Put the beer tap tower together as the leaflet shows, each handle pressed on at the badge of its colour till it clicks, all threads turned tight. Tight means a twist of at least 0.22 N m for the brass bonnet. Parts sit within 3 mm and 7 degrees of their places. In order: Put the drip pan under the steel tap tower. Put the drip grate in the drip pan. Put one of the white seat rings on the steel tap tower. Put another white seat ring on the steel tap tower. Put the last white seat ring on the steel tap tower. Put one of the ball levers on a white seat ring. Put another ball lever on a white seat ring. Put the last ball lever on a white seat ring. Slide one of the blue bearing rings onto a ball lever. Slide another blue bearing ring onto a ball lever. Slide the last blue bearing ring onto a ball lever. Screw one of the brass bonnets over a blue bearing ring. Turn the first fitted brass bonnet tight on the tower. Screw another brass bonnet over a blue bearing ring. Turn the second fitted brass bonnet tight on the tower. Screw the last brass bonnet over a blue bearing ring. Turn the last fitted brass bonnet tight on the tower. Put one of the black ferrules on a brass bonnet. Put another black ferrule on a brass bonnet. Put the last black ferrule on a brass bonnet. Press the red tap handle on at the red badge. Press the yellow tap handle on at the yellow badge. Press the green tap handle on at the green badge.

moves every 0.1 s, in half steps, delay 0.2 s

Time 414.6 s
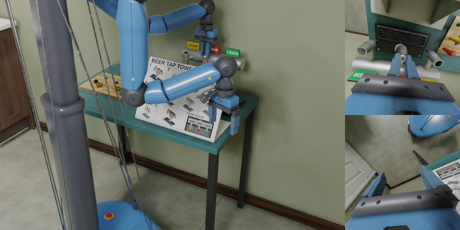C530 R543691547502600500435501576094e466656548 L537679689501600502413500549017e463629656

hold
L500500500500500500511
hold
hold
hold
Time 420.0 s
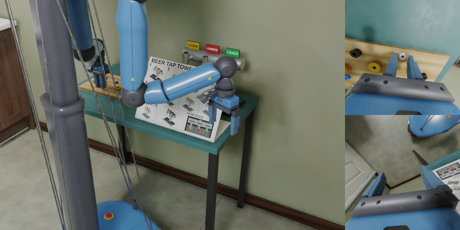C530 R543691547502600500435501576094e466656548 L401737723499600500413500549028e403655647

hold
hold
hold
hold
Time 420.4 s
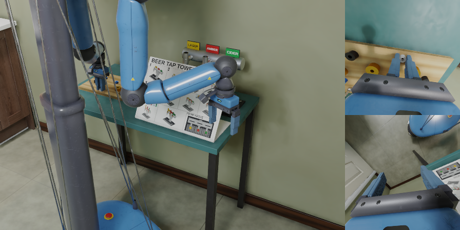C530 R543691547502600500435501576094e466656548 L401740723499600500413500550018e403655648

L507484501502500499500
L515470499505500497500
L527464496506500495500
L537460493506500495500
L549454491511502495500
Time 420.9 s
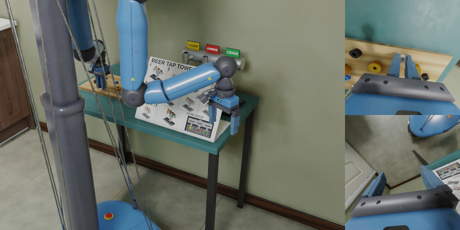C530 R543691547502600500435501576094e466656548 L403737723500600502413499549018e403656646

L560450490514502493500
L577442489517502489500
L590434489520502486500
L597430488522502485500
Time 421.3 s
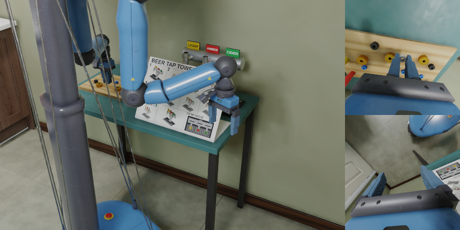C530 R543691547502600500435501576094e466656548 L413727722504599510413499550018e404657637

L598430487522502485500
L591436486521502488500
L581444489517502489500
L564454490513502489500
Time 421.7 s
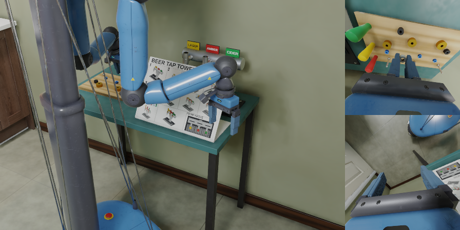C530 R543691547502600500435501576094e466656548 L434712719514596525414499551018e402657628

L548466494510502493500
L534478497
L527484496
L537480493496498502500
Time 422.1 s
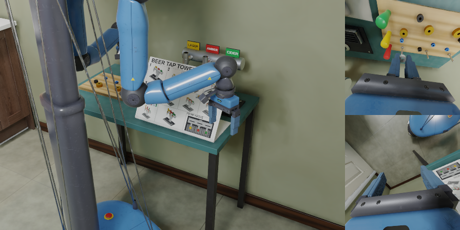C530 R543691547502600500435501576094e466656548 L447702717520592534415500552018e400657625

L550472489491498504500
L570462483487500506500
L586456480486500507500
L596450477482498509500
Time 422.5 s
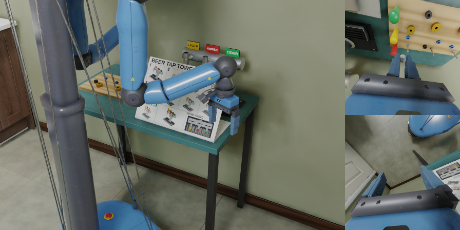C530 R543691547502600500435501576094e466656548 L455698715520592534414499552018e402657630

L600446477483498511500
L602444476483500511500
L599446475484500508500
L598446476485498505500
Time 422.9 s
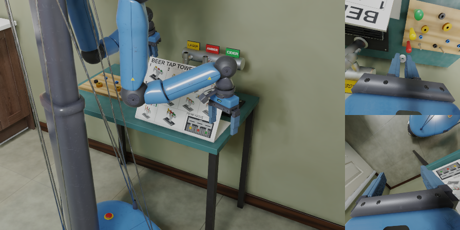C530 R543691547502600500435501576094e466656548 L477686710512597522414499551018e416655643

L593450476487498502500
L580458481492500497500
L564466484495500494500
L551474486496500496500
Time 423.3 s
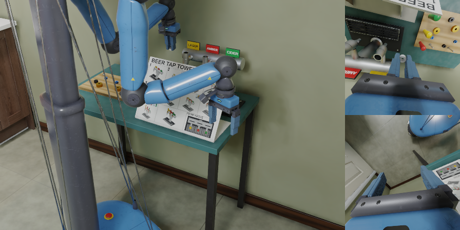C530 R543691547502600500435501576094e466656548 L498675705507599512413501550018e435648654

L541480489495500498500
L532486493494500501500
L522492496
L513498498498500501500
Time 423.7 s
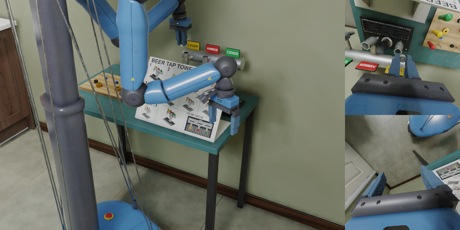C530 R543691547502600500435501576094e466656548 L510669702510599508413505550018e444643657

hold
L500500500
hold
hold
